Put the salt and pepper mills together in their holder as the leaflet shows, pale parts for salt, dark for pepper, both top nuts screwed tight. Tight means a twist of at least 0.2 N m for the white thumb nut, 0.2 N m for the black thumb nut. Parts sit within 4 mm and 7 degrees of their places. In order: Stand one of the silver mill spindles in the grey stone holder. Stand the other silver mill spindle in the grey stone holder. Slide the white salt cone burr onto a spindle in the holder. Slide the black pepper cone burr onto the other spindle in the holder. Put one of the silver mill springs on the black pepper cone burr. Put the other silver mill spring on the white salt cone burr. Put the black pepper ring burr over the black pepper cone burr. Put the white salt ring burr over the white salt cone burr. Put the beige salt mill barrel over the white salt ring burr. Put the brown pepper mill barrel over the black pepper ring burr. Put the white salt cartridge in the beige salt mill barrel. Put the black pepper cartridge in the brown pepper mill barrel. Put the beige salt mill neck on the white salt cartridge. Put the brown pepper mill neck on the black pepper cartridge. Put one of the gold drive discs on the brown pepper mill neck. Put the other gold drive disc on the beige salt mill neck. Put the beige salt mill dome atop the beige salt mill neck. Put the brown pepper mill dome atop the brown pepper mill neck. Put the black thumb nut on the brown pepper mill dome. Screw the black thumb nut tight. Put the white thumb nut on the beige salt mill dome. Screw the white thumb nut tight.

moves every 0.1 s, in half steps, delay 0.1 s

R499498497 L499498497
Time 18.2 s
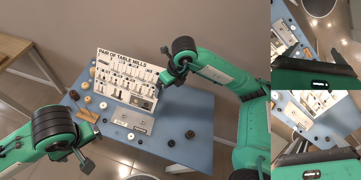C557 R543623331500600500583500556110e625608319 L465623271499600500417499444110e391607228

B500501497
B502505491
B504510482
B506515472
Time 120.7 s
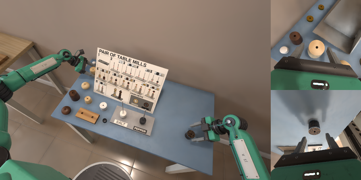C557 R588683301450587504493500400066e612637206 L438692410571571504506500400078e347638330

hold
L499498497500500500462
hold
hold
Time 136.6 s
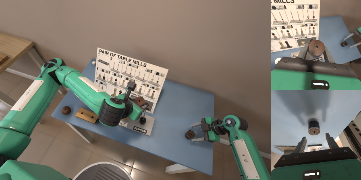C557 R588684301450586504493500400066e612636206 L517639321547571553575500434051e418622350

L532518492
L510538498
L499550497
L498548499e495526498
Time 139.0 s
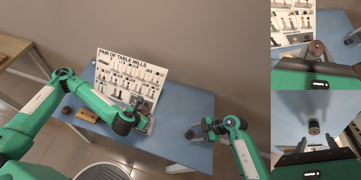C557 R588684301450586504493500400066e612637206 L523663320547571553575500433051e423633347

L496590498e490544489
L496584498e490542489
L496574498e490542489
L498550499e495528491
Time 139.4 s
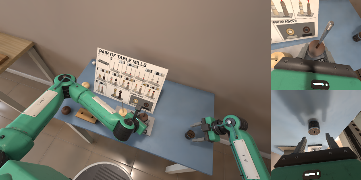C557 R588684301450586504493500400066e612637206 L523681320547571553575500433051e421643345

L498532499e498516495
hold
L497502497
L496498498
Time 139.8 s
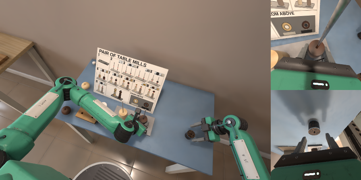C557 R588684301450586504493500400066e612637206 L523687320547571553575500433051e420647344

hold
L498498499500498500516
hold
L498498499500500500500
hold
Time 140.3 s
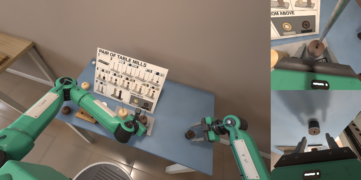C557 R588684301450586504493500400066e612637206 L523687320547571553575500434067e420647344

L495498498
L488494488
L477490477
L460482458
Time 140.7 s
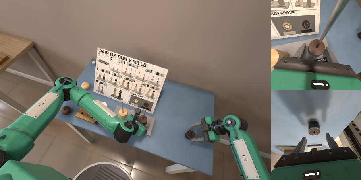C557 R588684301450586504493500400066e612637206 L522687319547571553575500434067e420647344

L443474446500502500500
L428462459497508501500
L420454484496516505500e427464520
L414454506495522506500e397446524
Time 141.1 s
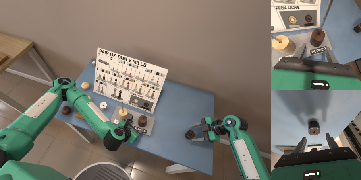C557 R588684301450586504493500400066e612637206 L512682310548571551573500432067e416647345

L412462520492526508500e370442517
L411478537491528509500e343444504
L411492552493532510500e329446485
L416506561493532510500e334450470
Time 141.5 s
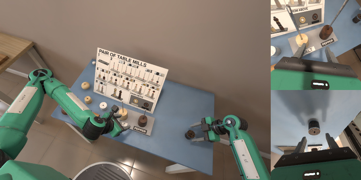C557 R588684301450586504493500400066e612637206 L494675314552576539560500420067e390636348

L420514567493532510500e349456457
L425522570495532511500e373462452
L427524570495530511500e394462453
L430526569495530511500
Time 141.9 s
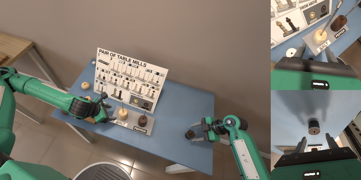C557 R588683301450586504493500400066e612637206 L478678328553582523540500408067e358627340

L436524566498528510500
L452520549499520508500
L470512533499514506500
L485506515
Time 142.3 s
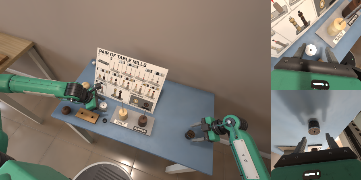C557 R588683301450586504493500400066e612637206 L464683342550586510521500402067e344622331

hold
hold
hold
hold
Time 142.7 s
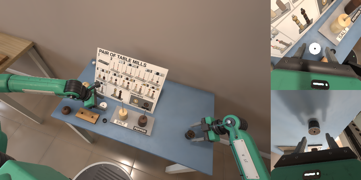C557 R588684301450586504493500400066e612637206 L463684343549587510519500402067e343622331

L501510498
L500524500
L498538499
L497544501
L498540499
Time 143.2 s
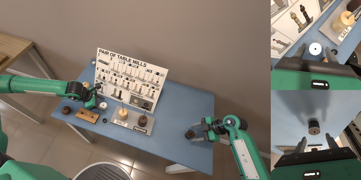C557 R588684301450586504493500400066e612637206 L463689343549587510519500402067e344624331

L499528497
L501512498
hold
hold
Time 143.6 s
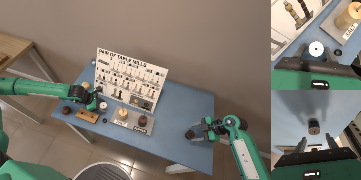C557 R588684301450586504493500400066e612637206 L463695343549587510519500402067e344627331

L498498499500500500461
hold
hold
hold
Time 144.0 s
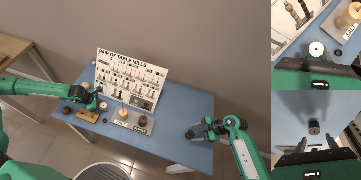C557 R588684301450586504493500400066e612637206 L463695344549587509519500402042e344627331

hold
hold
L499486497e503488503
L502468496500502500500
L510442493500506500500
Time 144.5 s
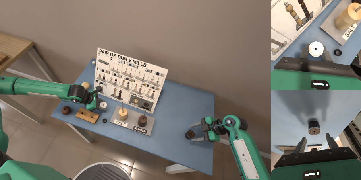C557 R588683301450586504493500400066e612637206 L463693344549587510519500402042e344626331

L518422488500514500500
L530410483500522500500
L537406475500528500500
L542406475500530500500e541468527
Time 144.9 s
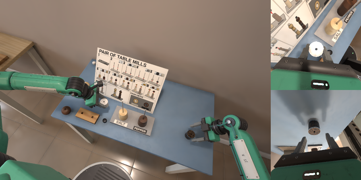C557 R588684301450586504493500400066e612637206 L468678341550587504508500400042e346621333

L542408475501530498500e541464527
L542408475501530498500
L542408475500530500500
L540410474498530499500
